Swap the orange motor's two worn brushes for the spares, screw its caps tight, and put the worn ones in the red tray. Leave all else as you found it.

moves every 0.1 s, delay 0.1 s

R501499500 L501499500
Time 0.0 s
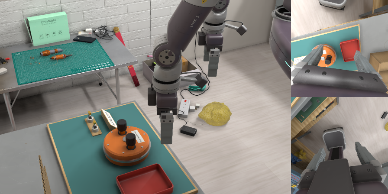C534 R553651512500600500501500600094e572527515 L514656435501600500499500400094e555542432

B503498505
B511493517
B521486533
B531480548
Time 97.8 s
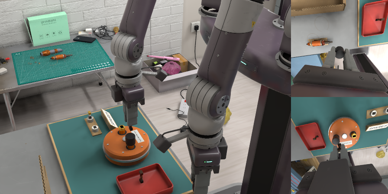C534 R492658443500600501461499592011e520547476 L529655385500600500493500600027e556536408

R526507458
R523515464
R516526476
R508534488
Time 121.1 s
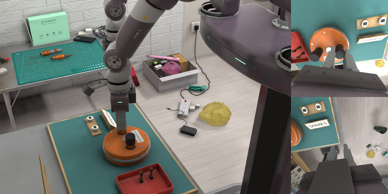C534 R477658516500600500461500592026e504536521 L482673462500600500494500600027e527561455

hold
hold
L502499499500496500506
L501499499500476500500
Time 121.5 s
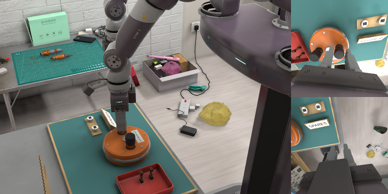C534 R477658516500600500461500592026e504536521 L482673462500600500493500600036e527561455

L501499499500455501500
L501499500500445501500
L502499500500444500500
L501499500501444500500
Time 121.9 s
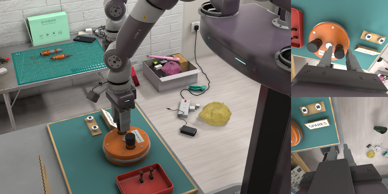C534 R477658516500600500461500592026e504536521 L482673462500600500435500576042e527561455

L501499499501442500500
L501499499500442500500
L501499500500443500500
L501499500500444500500
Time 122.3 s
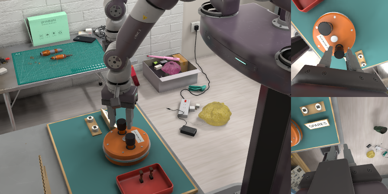C534 R477658516500600500461500592026e504536521 L482673462500600500400500503042e527561455

L502499500500443500500
L502499499500443500500
L501499499501443500500
L501499499501443500500
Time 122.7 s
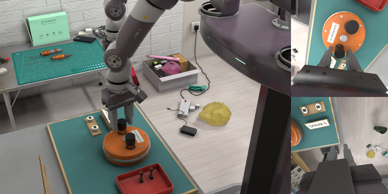C534 R477658516500600500461500592026e504536521 L483673462500600500431500428042e527561455

L501499500500443500500
L501499500500443500500
L501499500500443501500
L502499499500443501500
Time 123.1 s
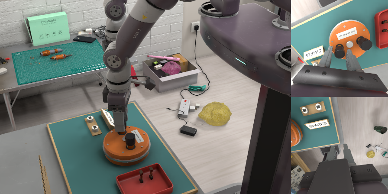C534 R477658516500600500461500592026e504536521 L482673462500600500507500400042e527561455

L502499499501443500500
L501499500501443500500
L501499500500443500500
L501499500500443500500
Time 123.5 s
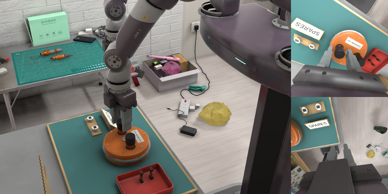C534 R477658516500600500461500592026e504536521 L482673462500600500579500438042e527561455

L501499499500442501500
L501499499500443501500
L502499500501443500500
L501499500501443500500
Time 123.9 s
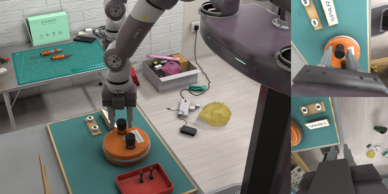C534 R477658516500600500461500592026e504536521 L482673462500600500599500517042e527561455

L501499499500443500500
L501499499500442501500
L501499500500446501460
L501499500500466500460
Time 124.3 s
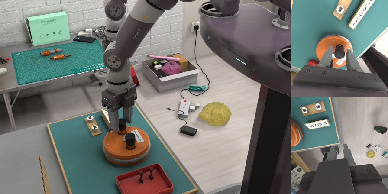C534 R477658516500600500461500592026e504536521 L482673462500600500554500584042e527561455

L501499500500487500460
L502499500500498500490
L502499500500505500490
L502500500500526500490
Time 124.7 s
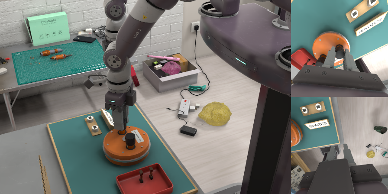C534 R477658516500600500461500592026e504536521 L482673462500600500535500594027e527561455

L502500500500548500500
L502500499500558500500
L501500499500561500500
L501500499499562500500
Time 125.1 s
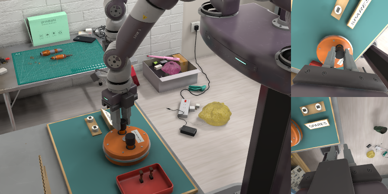C534 R477658516500600500461500592026e504536521 L482673462500600500586500550027e527561455

L501500499499562500500
L501500499500562500500
L501500499500561500500
L500500499499562500500
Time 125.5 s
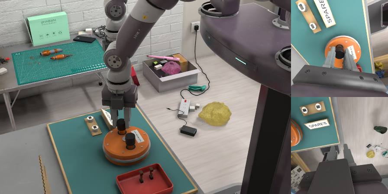C534 R477658516500600500461500592026e504536521 L483673462500600500593500463027e527561455

L500500499499562500500
L500500499500562501500
L500500499500561501500
L500500499499562501500
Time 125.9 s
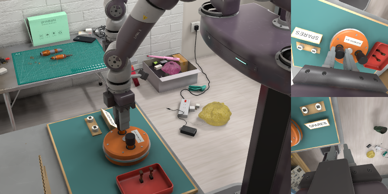C534 R477658516500600500461500592026e504537521 L483673462500600500529500404027e527561455

L500499500499562501500
L500499500499561501500
L500499500499561501500
L500499500499562501500
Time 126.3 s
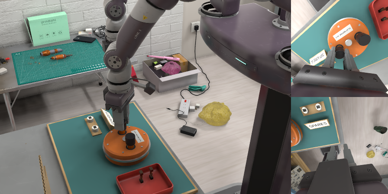C534 R477658516500600500461500592026e504536520 L483673462500600500444500417027e527561455

L500499500500562501500
L500499500500561501500
L500499501500562501500
L500499501500562501500
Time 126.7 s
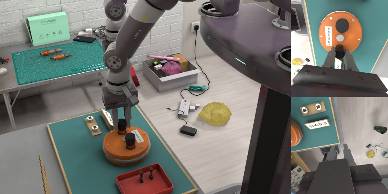C534 R477658516500600500461500592026e504536521 L483673462501600500400501493027e526561455

L501499501500562501500
L501499501500562501500
L501499501500561501500
L501499500500562501500
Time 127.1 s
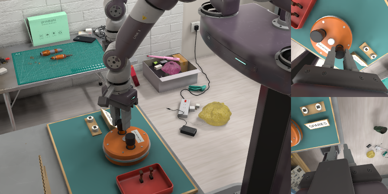C534 R477658516500600500461500592026e504536521 L482673462501600500432501574027e527561455

L501499500500558500500
L501499500500537500500
hold
hold
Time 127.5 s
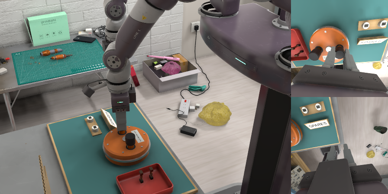C534 R477658516500600500461500592026e504536521 L482673462501600500492500600027e526561455

hold
L502499500500500500510
L502499500500500501509
hold
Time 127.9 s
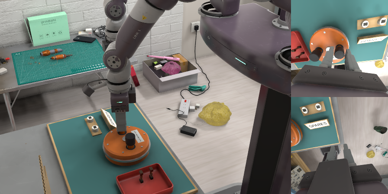C534 R477658516500600500461500592026e504536521 L483673462500600500492500600036e527561455

hold
L501499499501487500506
L501499499501463500500
L501499500500446500500
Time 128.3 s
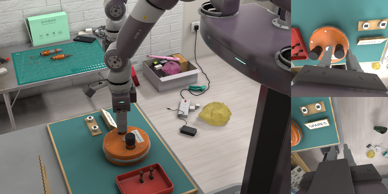C534 R477658516500600500461500592026e504536521 L483673462500600500469500595042e527561455

L501499500500439500500
L501499500501439500500
L501499499501439500500
L501499499500438500500
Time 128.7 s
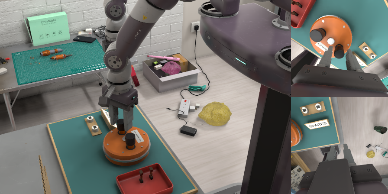C534 R477658516500600500461500592026e504536521 L482673462500600500407500536042e527561455

L501500499500439500500
L501500500500439500500
L502499500501438500500
L502498500501452500460
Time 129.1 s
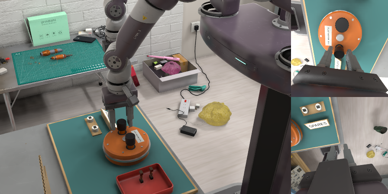C534 R477658516500600500461500592026e504536521 L482673462500600500414500450042e527561455

L501499499500476500460
L501499499500493500470
hold
L501499499500513500500
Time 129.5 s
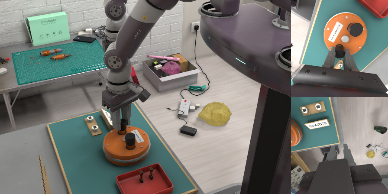C534 R477658516500600500461500592026e504536521 L483673462500600500426500432027e527561455

L501499500499536500500
L501499500499553500500
L501499499500558500500
L501499499500558501500
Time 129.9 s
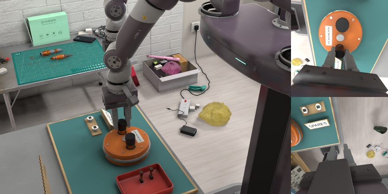C534 R477658516500600500461500592026e504536521 L483673462500600500400500492027e527561455

L501499499499558501500
L501499499499552500500
L501499499500540500500
L501499499500532500500
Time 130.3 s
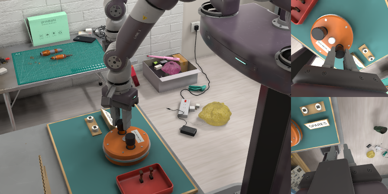C534 R477658516500600500461500592026e504536521 L483673462500600500420500560027e527561455

L500499500500530501500
L500499500500529501500
L501499500500529500500
L501499500500524500500
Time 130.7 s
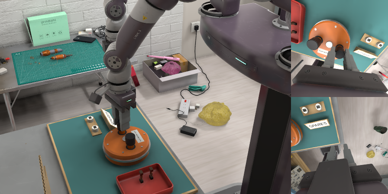C534 R477658516500600500461500592026e504536521 L483673462500600500451500587028e526561455

L501499500500513500500
hold
hold
L501499500500501501517
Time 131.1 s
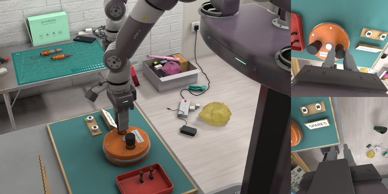C534 R477658516500600500461500592026e504536521 L483673462501600500460500592027e526561455

hold
hold
hold
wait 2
L501488499
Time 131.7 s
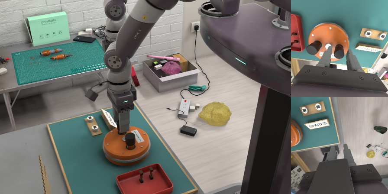C534 R477658516500600500461500592026e504536521 L482673462500600500461500592044e527561455

L503476498500499500500
L509467494500493500500
L517465487500486500504
L528474477500476500500
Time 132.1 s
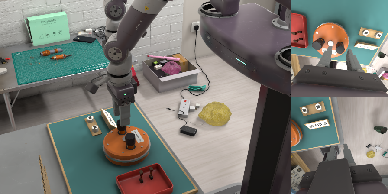C534 R477658516500600500461500592026e504536521 L484663460499600500455500589044e531550453

L537487470500467499503
L541494466501463499500
L542496465500462499500
L542496465500461499500
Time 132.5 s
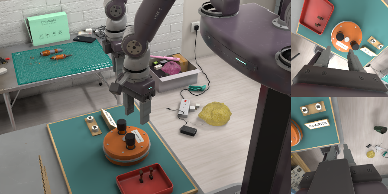C534 R477658516500600500461500592026e504537521 L499657448499600501420499560051e539540445

L542495465500461499505
L542495466500462499500
L543495466500462499503
L540496468499464499500
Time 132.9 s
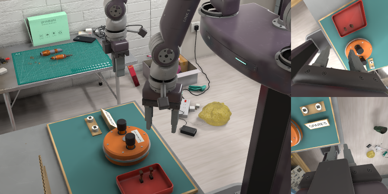C534 R477658516500600500461500592026e504537521 L516655433499600501400499508059e547534436

L536496470499467499500
L529497477499474499500
L520498484500483499500
L511499492500491500500
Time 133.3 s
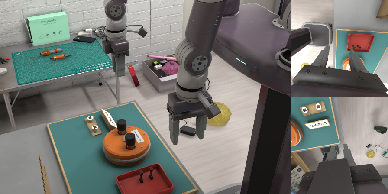C534 R477658516500600500461500592026e504537521 L529654422500600500406500466059e553530429

hold
hold
hold
hold
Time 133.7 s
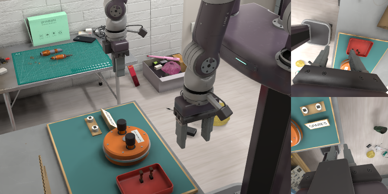C534 R477658516500600500461500592026e504537521 L530654421500600500408500461059e554530429

hold
hold
hold
hold
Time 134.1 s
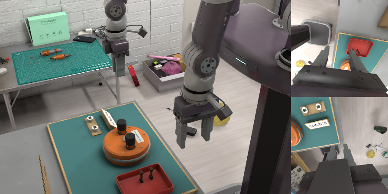C534 R477658516500600500461500592026e504537521 L530654421500600500408500461059e554530429

hold
hold
hold
hold
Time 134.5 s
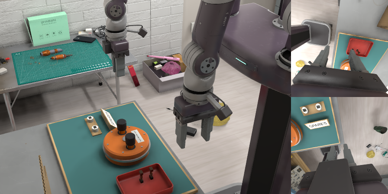C534 R477658516500600500461500592026e504537521 L530654421500600500408500461059e554530429

done
